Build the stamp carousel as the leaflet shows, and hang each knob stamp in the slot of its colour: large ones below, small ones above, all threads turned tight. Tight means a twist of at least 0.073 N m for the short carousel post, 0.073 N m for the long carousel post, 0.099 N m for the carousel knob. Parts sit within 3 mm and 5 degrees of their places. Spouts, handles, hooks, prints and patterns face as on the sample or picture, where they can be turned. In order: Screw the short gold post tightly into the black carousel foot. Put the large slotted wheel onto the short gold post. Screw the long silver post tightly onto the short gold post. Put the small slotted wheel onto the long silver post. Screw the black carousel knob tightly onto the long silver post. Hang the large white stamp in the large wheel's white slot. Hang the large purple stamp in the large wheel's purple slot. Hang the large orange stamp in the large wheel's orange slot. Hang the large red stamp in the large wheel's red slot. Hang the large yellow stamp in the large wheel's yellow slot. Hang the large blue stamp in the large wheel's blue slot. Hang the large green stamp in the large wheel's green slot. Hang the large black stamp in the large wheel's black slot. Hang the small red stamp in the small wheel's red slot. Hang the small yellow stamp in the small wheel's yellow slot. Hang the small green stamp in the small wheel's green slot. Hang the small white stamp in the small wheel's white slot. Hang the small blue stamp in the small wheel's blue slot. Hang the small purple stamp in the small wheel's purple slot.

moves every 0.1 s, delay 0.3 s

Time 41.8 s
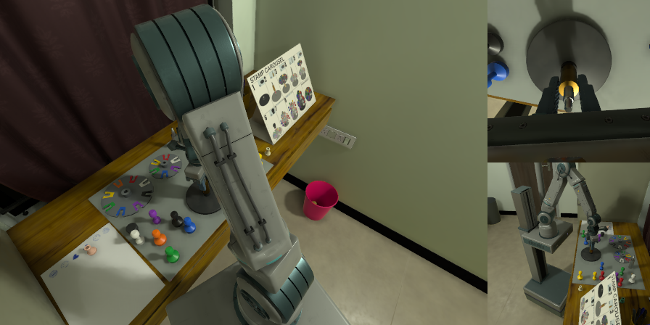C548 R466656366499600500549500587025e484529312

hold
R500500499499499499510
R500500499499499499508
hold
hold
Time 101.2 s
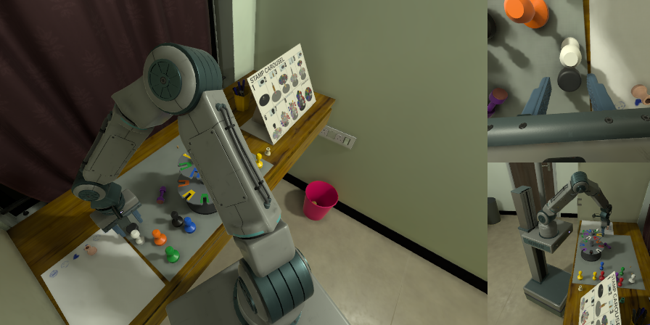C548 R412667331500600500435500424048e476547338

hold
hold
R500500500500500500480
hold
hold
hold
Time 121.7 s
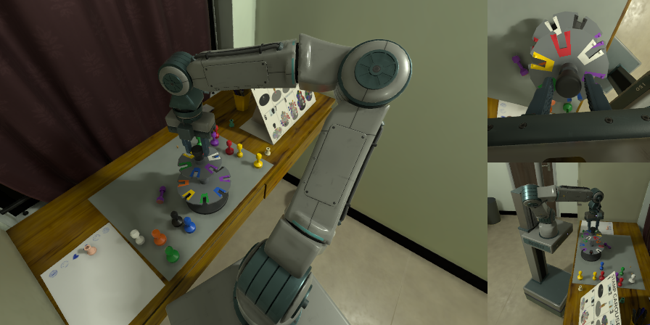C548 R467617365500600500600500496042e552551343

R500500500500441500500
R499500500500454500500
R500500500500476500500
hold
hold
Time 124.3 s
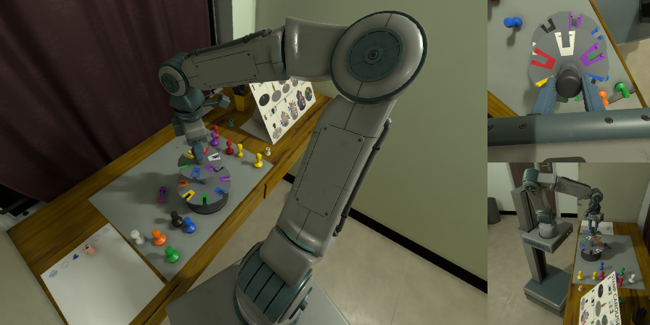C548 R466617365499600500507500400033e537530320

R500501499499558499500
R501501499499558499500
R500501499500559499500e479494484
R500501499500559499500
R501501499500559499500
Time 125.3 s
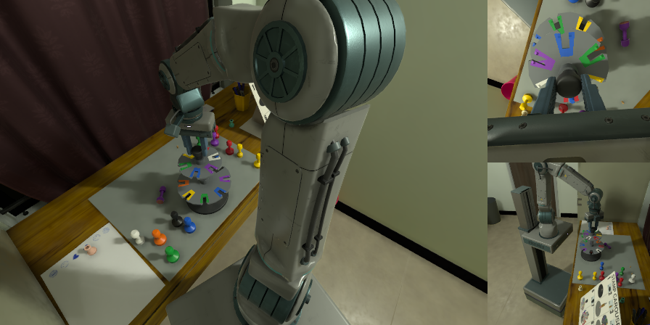C548 R466617365499600500410499544033e514521301

R501501499499559499500
R500501499499559498500
R500501499499556498500
R500501499499550499500
R500501499499542499500
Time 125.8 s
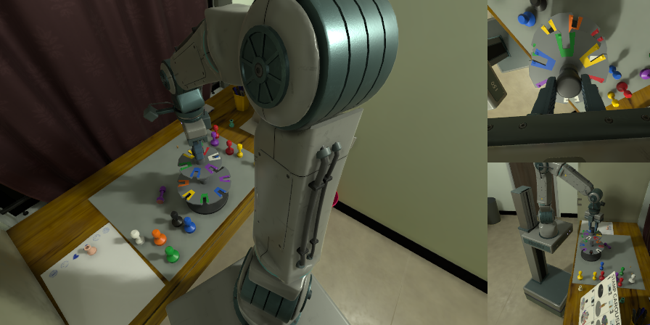C548 R467617365499600501483499598033e512521299

R500501499499534499500
R500501499499526500500
R501501499499520500500
R501501499499515500500
R501501499499509500500
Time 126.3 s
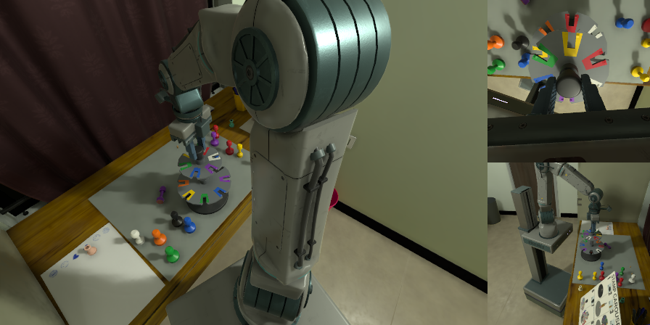C548 R466617365500600501555500583033e511521299

R500501499
hold
hold
R500501499500501500515
hold
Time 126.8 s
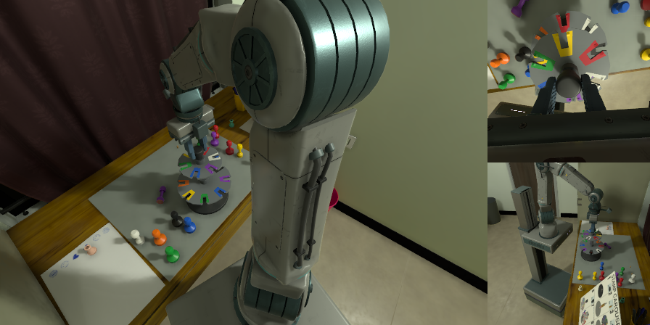C548 R467617365499600500568501574033e511521299

hold
hold
hold
R500499500
hold
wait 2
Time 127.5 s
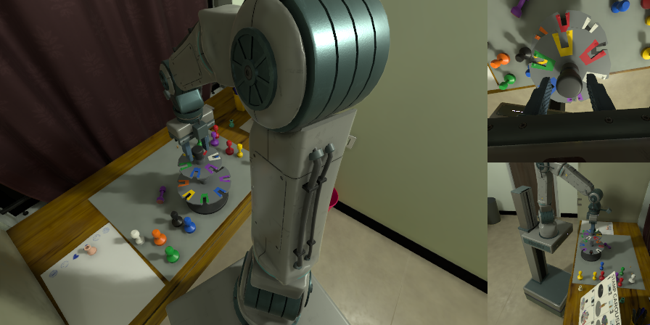C548 R467617365499600500568501573048e511521299

R500493500
R500486501500500499490
R499481504501499500500
R498483509502498501500
R495492521503497503500e507502513
R492503533504496505500
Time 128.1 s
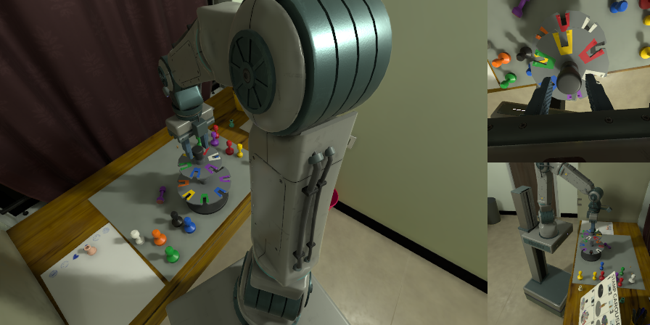C548 R467613365500600500568500573038e511521297

R490515547504495506500
R488523554505493507500
R486529558506492508500
R487531559507492509500e512525557
R487532559507492509500e512529555
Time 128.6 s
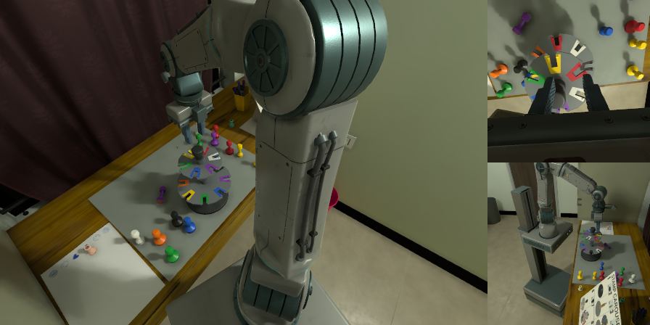C548 R462615384491599506562500579038e516525314

R487532559506492509500e510533553
R486532559506492509500e508538551
R486532558506492510500e508542549
R487532558506492510500e508546548
R487531558505492510500e506551546
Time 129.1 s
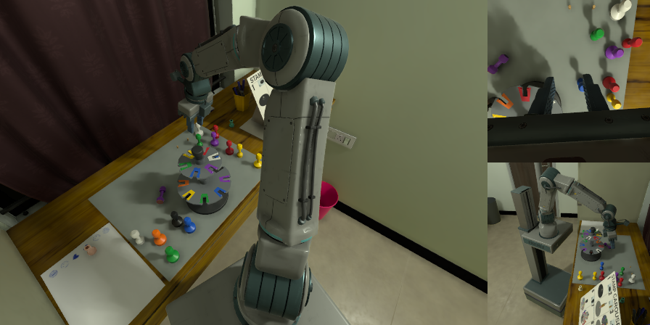C548 R456629411477596513551501586038e521541342

R487531556505492510500e503554542
R488528551505493509500e500554536
R491521538504495507500
R494513524502497504500
R497506511
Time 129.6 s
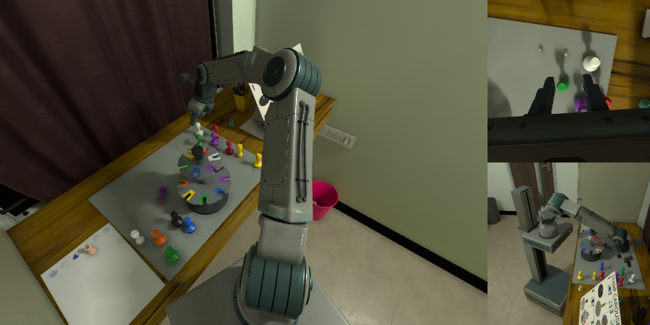C548 R450645440459590516538501592038e523567364

R498501504501499501500
hold
hold
R500506500
R500513500500501501500
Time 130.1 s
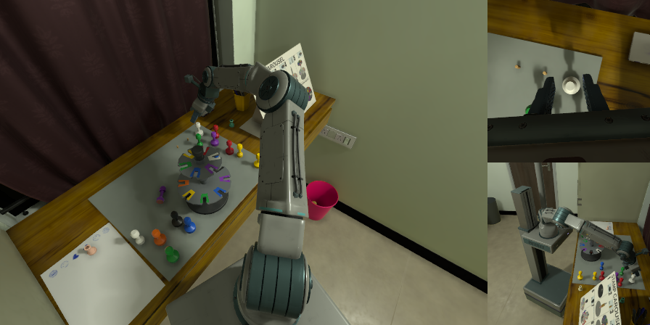C548 R448650449453587517534500594038e522575369

R501518500
R501518500
R500514500
R500510500
R500505500
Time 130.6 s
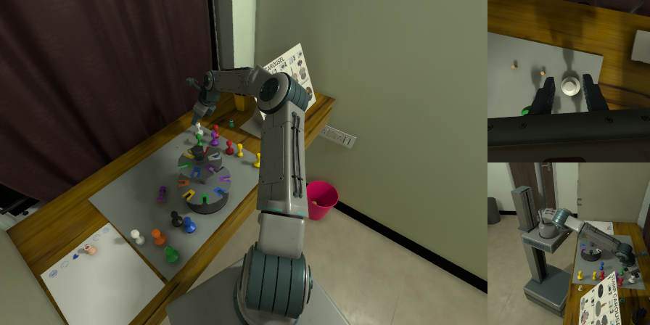C548 R448655449453586517535500594038e523577370

hold
hold
R500500500500500500480
hold
hold
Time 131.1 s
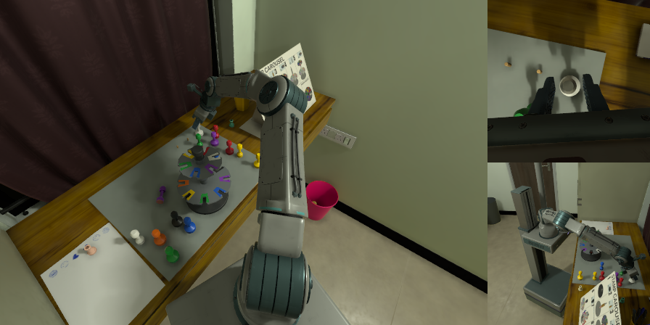C548 R448659449453586517535500594038e523578370

R500500500500500500495
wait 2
R500491500500498500500
R499480497500493500500
R497466487500482500500e508497498
R495459474500470500500
R499459466500465500500
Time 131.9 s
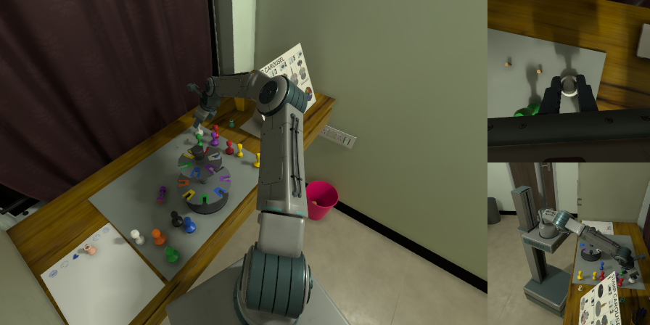C548 R448657449452586517533500594020e523578370

R504467460500465500500
R513481451499463500500
R520495441499459500500e525498494
R524505434499456501500e527501495
R526510431499454500500e524501494
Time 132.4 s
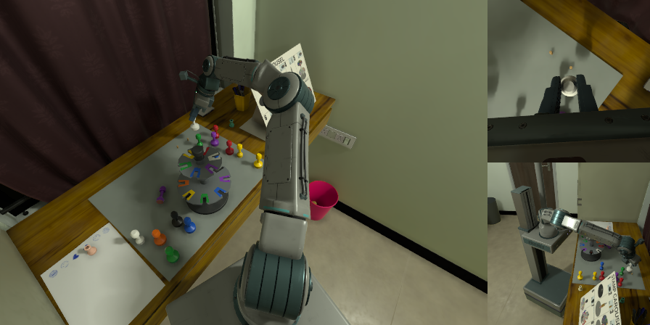C548 R449639431452587488475499597020e529574368

R525513432499454500500e518500495
R522515437499458500500e513499496
R515514453499470500500e509500498
R508511469499484499500e506500498
R504507485499494499500
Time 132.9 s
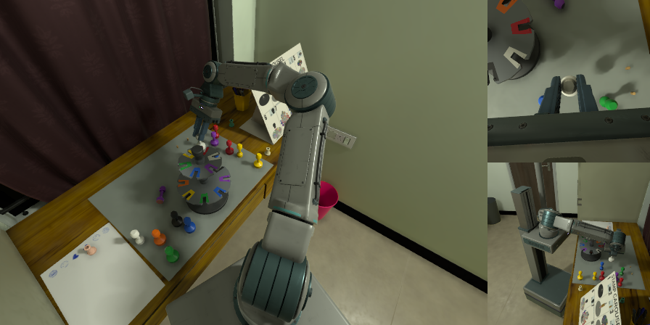C548 R460643398473587458415499552020e540574365

R501503494500498500500
hold
hold
R501499497
R502498492
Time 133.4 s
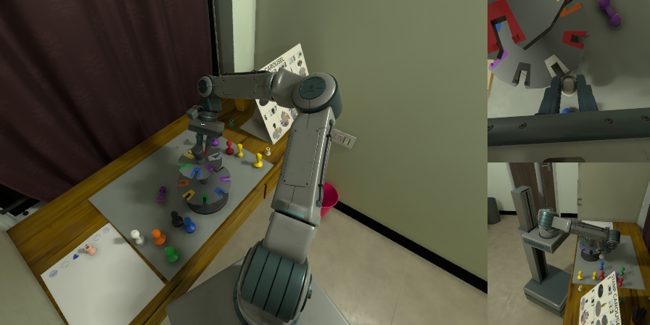C548 R463647390480587454408500539020e542574364

R502498487500500499500
R502499483
R502501484
R503501487
R502503492
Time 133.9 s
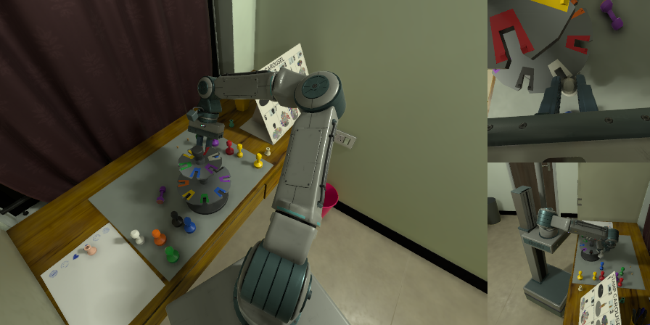C548 R463646386481587454408500539020e543571362

R500504496
R500504498
R500503499500500500510
hold
hold
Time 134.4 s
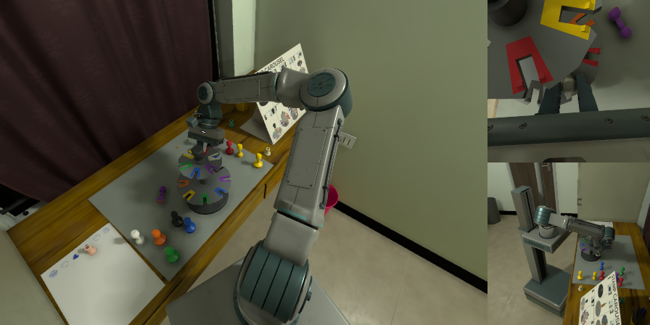C548 R464648381481587454408500539020e545570361

hold
hold
hold
R502495505e502503501
R504490510500501500508
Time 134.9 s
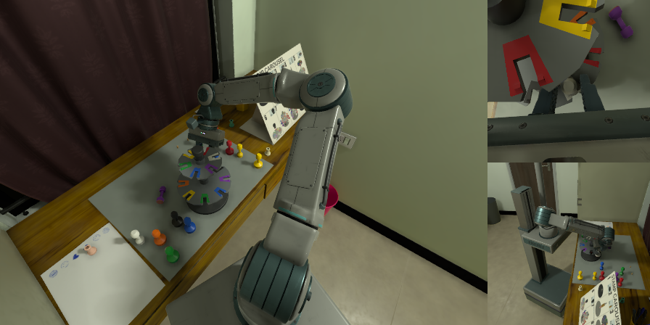C548 R464648381481587454408500539030e545570361

R506485516499507500500
R505485521500516500500
R503490531500527500500
R502496540500536500500e509496493
R500504549500543500500e508498495
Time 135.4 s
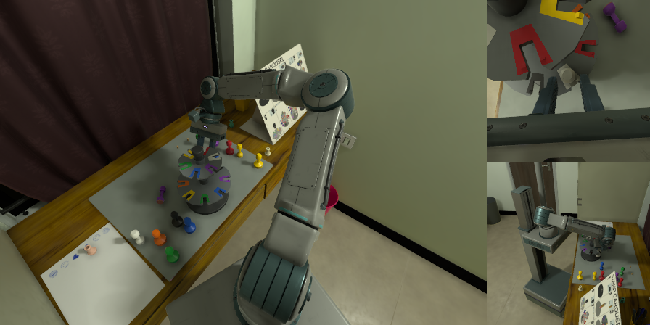C548 R466643387476587456412500548038e546569360

R500509553501547500500e504496496
R499512556501549500500e498493496
R500513556501549500500e492491497
R501513553501547500500e486489499
R502511548501542500500e482488500
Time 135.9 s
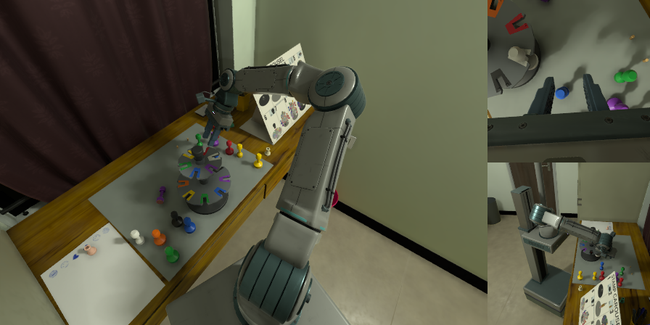C548 R466645412453587484469501595038e548566357

R502508535501532500500e482490501
R501505522501520499500e486493500
R500503510501510499500e492496500
R500501504e496498500
hold
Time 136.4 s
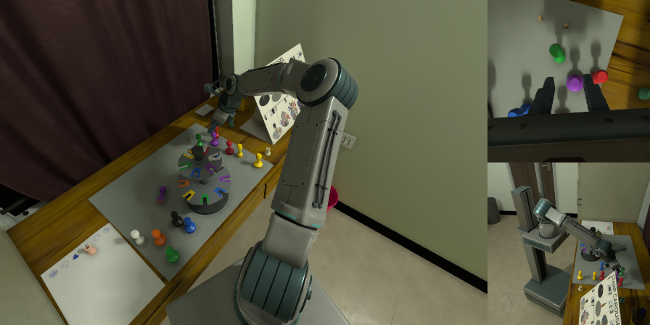C548 R467650432453587515532500595038e541562357

hold
R499507499
R499514499499500501500
R499519499
R499519500
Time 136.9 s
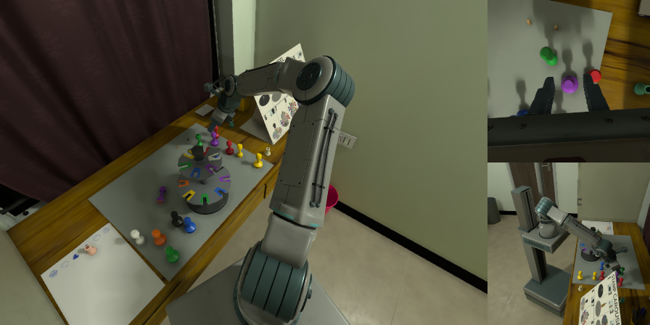C548 R467651434454587518535499594038e540562358

R499515499
R500510500
R500505500
R500502500
hold
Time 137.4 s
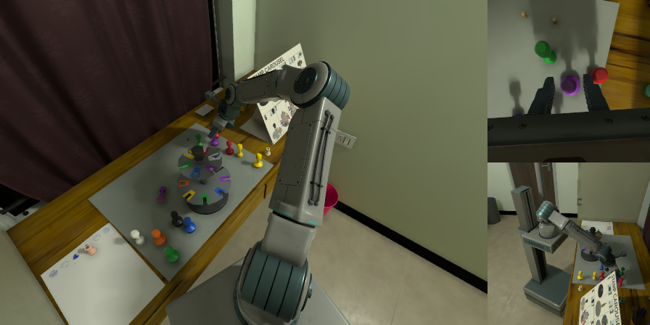C548 R467659433453587517535501594038e540566360

R500500500500499500479
hold
hold
hold
hold
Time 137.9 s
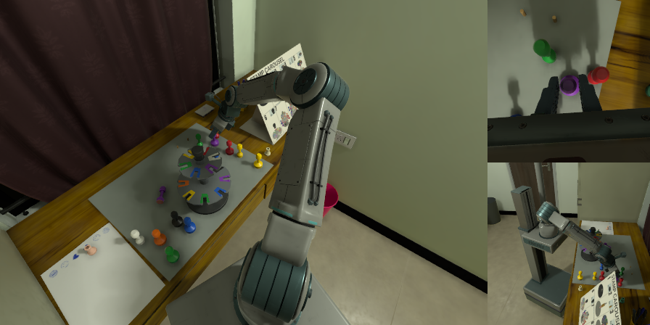C548 R467659433453587516534501594021e540567361

R500500500500500500495
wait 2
R500492499
R501484498
R503475491501497500500
R507471482500494500500e514483483
R514468468500491500500e522479475
R520469456500490500500e528476467
R526475448500489500500e531476462
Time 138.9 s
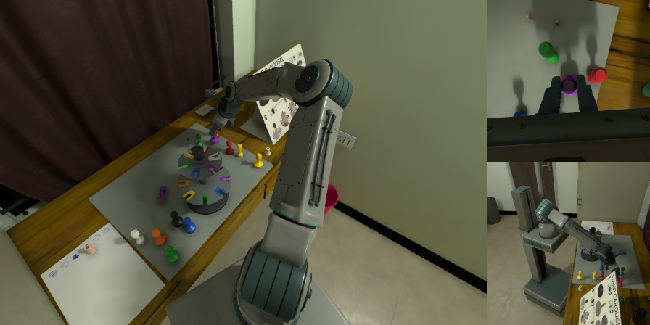C548 R468652431452586516532500595020e542561356

R530483446499489500500e533481461
R531493445499488500500e533486462
R531500443499488501500e532490463
R530504442499488501500e530493462
R529506442499489500500e528495462
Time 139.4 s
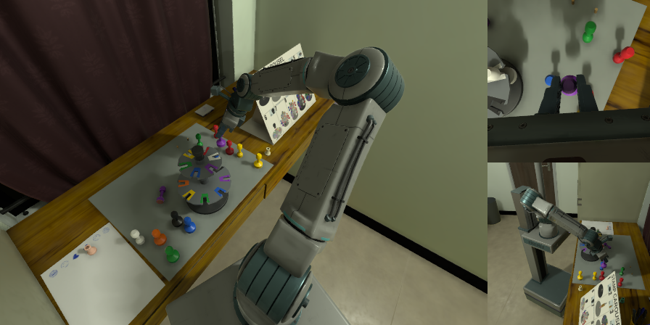C548 R479640408451587507514500599020e557550337

R525508444499489500500e525497464
R519509448500490500500e521498469
R509510460500492500500e513500480
R499509473499494500500e505500492
R491508486499496500500
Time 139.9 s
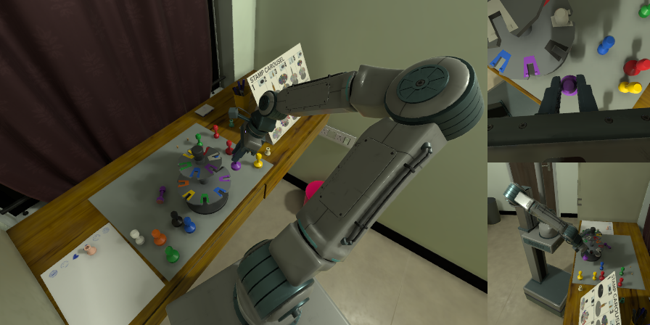C548 R494643376450587497493500600020e571547319

R487507494
R491505498
R496502499
hold
hold
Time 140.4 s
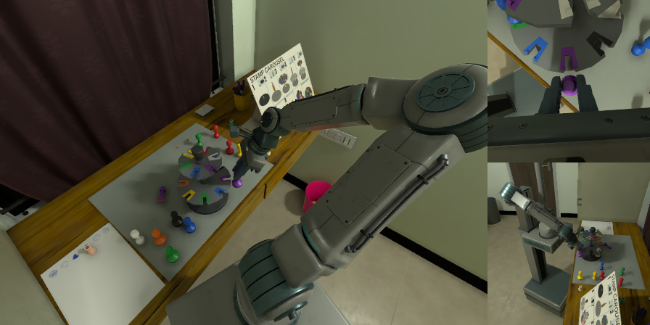C548 R491647368450587493487501599020e570547319

R497499501
R493499501501500500500
R487499500
R483499498
R484500498
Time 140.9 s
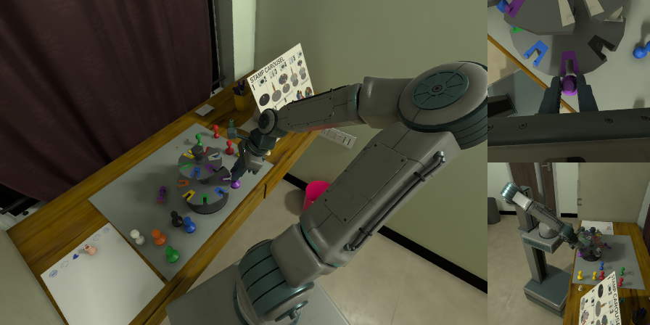C548 R490647369450587493487500599020e569547319

R487501498
R492503499
R496504500
R499504500
R500503500500500500510
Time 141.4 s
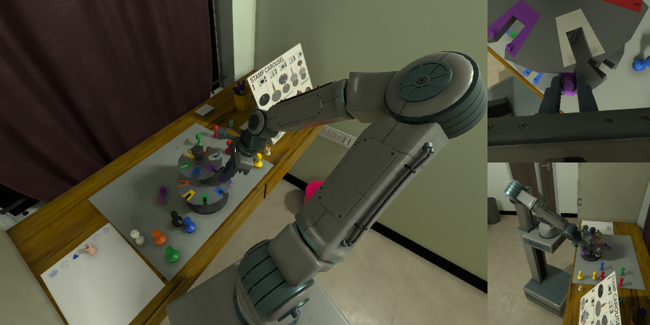C548 R483647368450587494487500599020e565545323

hold
hold
hold
hold
hold
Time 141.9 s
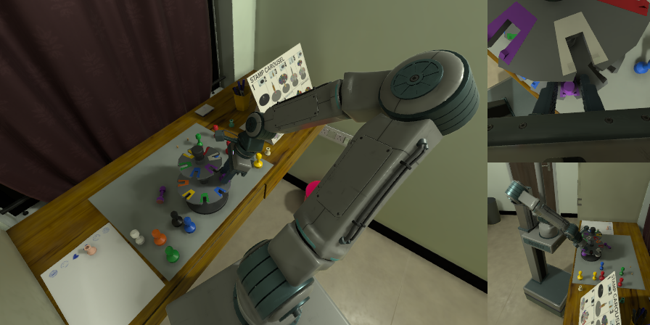C548 R482648368450587494487500599030e565545324

R505494500
R511488500500499500508e510501488
R516483497500494500500
R516482490500488500500
R511483473500480500500
R503484456499472500500
R494485444499465500500e510506496
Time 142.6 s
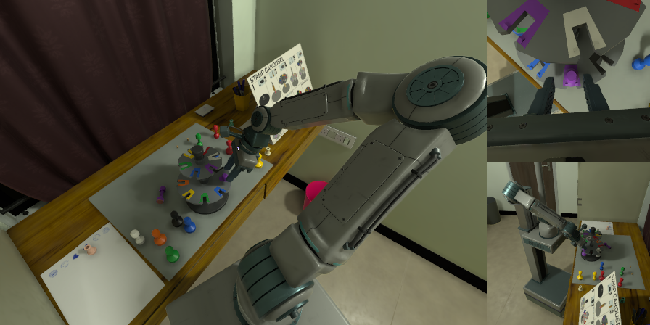C548 R488641365452587489476499597038e569546318

R484485442500462500500e504506507
R472487446500460500500
R461490453499460500500
R453495462499461500500e458503556
R452500469499463500500e447506560
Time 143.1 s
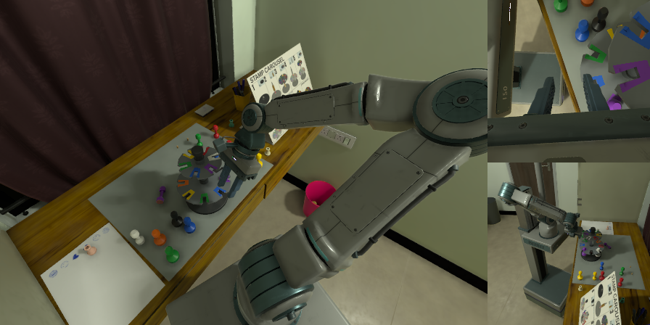C548 R483635341465587465428499570038e571548318

R453507476500465500500e439510559
R455512481500467500500e433514554
R455518486500467500500e428520550
R455522491499466500500e423526545
R455526496500466500500e420532537
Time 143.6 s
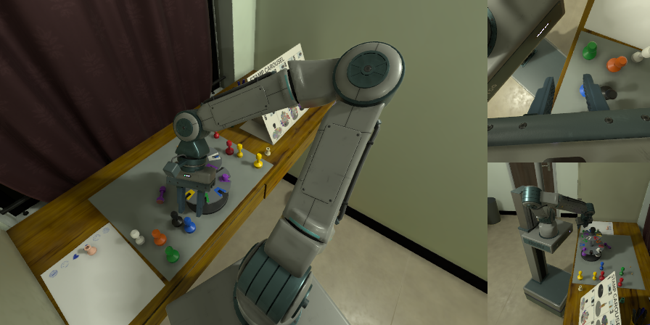C548 R459636325494587451401500512038e544551347

R457527499500467501500
R466522500500474501500
R478514501500483500500
R490506501501492500500
hold
